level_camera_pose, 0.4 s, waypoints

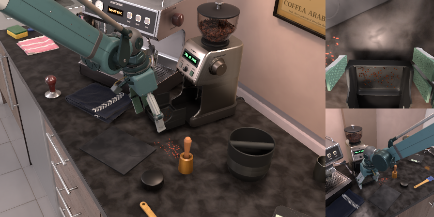R -21 787 1102, 22 97 12, -47 0 88, 123. Camera 830, 1 56 83, 100 -2 0
R495697526522597512453500588123

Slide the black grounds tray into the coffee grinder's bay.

R503698530522597512453500588119
